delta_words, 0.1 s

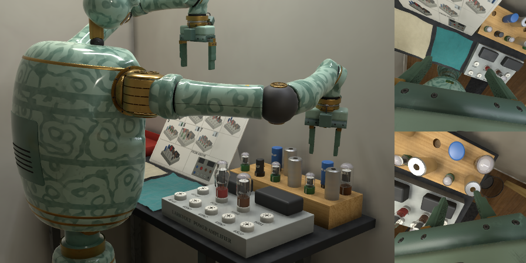R 350 416 1476, -2 100 5, 96 3 -27, 54. L 0 209 1749, 1 100 0, 72 0 -69, 110. Base. Camera 624, 0 24 97, 100 0 0

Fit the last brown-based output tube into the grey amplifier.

R right 27 away 7 tipnear 1 cw 8 L right 0 tipaway 0 B500500500
